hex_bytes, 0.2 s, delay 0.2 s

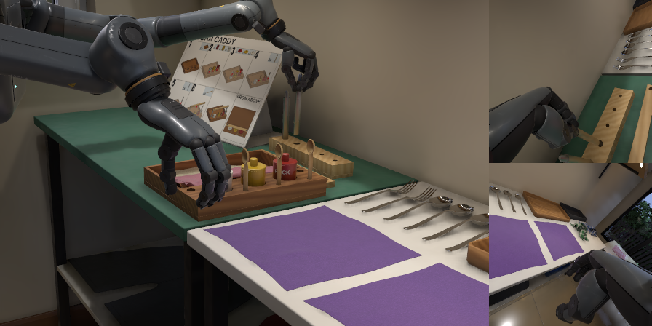R -69 308 894, 0 100 0, 88 0 -48, 55, tips 16 11 124, 27 82 125, 6 83 125, -16 83 121. L 139 282 1610, 4 100 2, -100 4 -2, 0, tips 17 -38 123, 23 -47 122, 6 -61 125, -14 -43 57. Base. Camera 1264, 0 29 96, 100 -2 0

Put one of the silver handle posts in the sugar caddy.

8008008008008008006B38008008008008008008008008008008008008958187D38297DC7FCFFF800800800800800800800800800800800800800800800
